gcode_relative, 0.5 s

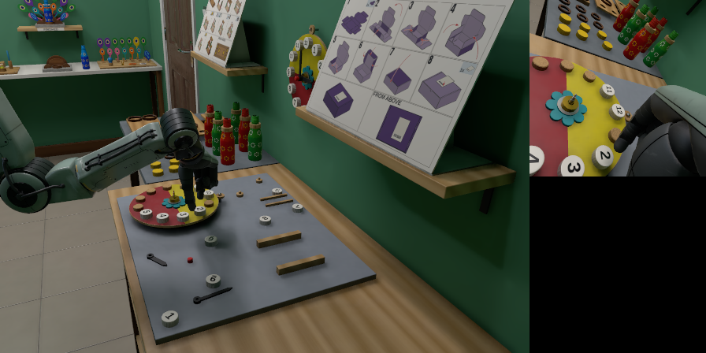R 451 -294 100, 0 0 -100, 95 32 0, 24, tips 20 26 148, 20 86 150, 8 52 89, -14 48 79. Base. Camera -303 -932 610, 79 45 -42, 51 -86 2

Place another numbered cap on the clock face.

G91 G1 X66.8 Y-85.8 Z-4.1 A0.3 B-0.1 C5.2 S24.7
